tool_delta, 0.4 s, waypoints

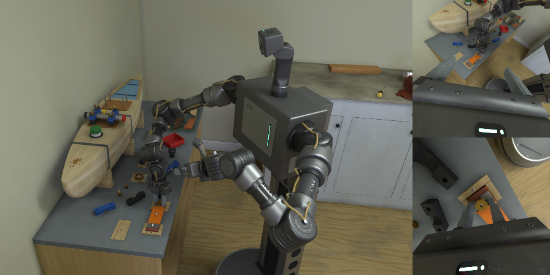R -180 1233 1412, 0 100 0, 86 0 -51, 34. L -20 786 1080, -38 57 73, 89 3 45, 110. Base. Camera 1273, 2 52 85, 100 -4 0

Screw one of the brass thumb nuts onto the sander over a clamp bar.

R500500500500500400500 L500500500 B500500500
